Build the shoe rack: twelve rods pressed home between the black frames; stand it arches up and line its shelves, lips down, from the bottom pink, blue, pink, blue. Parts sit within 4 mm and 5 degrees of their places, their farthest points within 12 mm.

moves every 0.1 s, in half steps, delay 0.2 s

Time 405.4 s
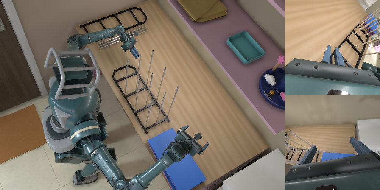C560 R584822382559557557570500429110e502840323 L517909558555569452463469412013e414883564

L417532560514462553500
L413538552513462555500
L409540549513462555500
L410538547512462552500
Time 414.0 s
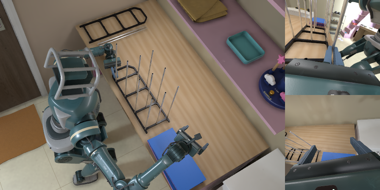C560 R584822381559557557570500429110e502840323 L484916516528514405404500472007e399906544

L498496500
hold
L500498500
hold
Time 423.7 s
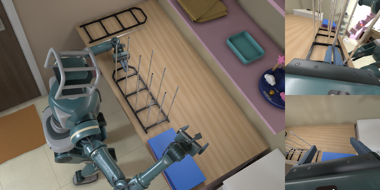C560 R584822382559557557570500429110e502840323 L501912526536517408407500463007e413908546

L500516500
hold
hold
hold
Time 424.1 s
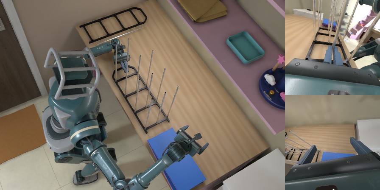C560 R584822382559557557570500429110e502840323 L502914526537516408407500463007e414909545

L498516500
L498524500
L500528498
L500528498
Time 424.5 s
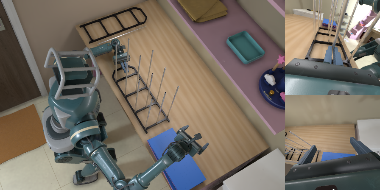C560 R584822381559557557570500429110e502840323 L502915526537516408407500463007e414909545

hold
L499524498
L498512500
L498500500
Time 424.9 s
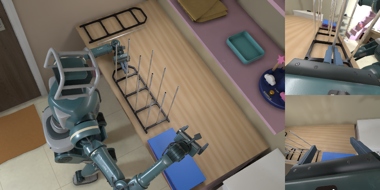C560 R584822381559557557570500429110e502840323 L502916526537514408407501463007e414910544

L499498498
hold
L500498500
hold
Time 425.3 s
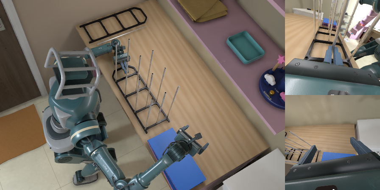C560 R584822382559558557570500429110e502840323 L502916526537517408407500463007e414909545

L500500500502500500510
L500500500502500500506
hold
L500500500
hold
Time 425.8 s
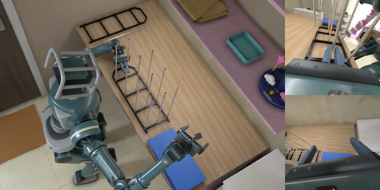C560 R584822382559557557570500429110e502840323 L502916526537517409407500463013e414909545

L497500505
L494500517
L486500538
L483498560501496504500
L489490578506486518500
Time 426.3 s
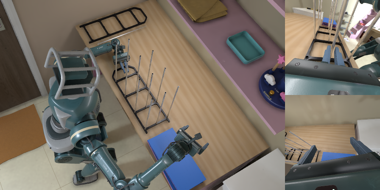C560 R584822382559557557570500429110e502840323 L501916528536518409407500463013e413908546

L498482588512474534500
L507476597516466543500
L508474601517460548500e489440545
L504478600518458550500
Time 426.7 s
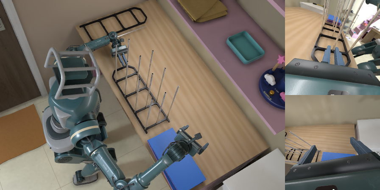C560 R584822382559557557570500429110e502840323 L499913545544530415414487451013e411899554

L499484595518458552500
L490494588518458552500
L478502579518458550500
L468512568518460550500
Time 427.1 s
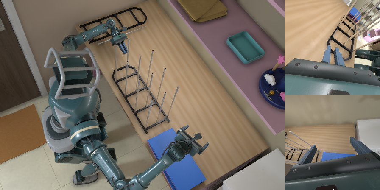C560 R584822382559557557570500429110e502840323 L500909563550554433437470429013e409888561

L460520560518460552500
L452528552518458552500
L444534544518458550500
L439538538518460550500
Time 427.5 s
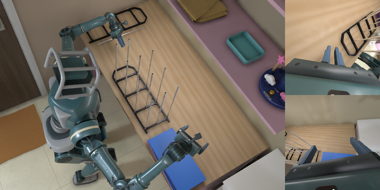C560 R584822382559557557570500429110e502840323 L494911578542579456474464411013e406875566

L437538538518460552500
L437536538518460552500
L437534536516460549500
L443530529516464543500
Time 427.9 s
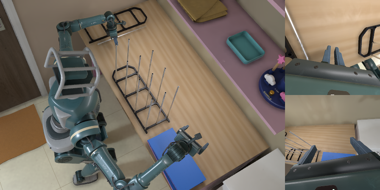C560 R584822382559557557570500429110e502840323 L480920588514597479519477405013e403865568

L453524523514472536500
L469516515508482525500
L482510508505488514500
L491504504502494507500
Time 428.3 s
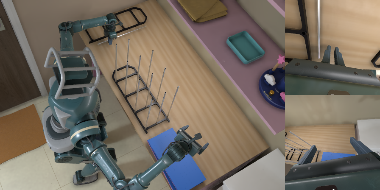C560 R584822382559557557570500429110e502840323 L469925594489599491545497411013e406868569

hold
hold
hold
hold
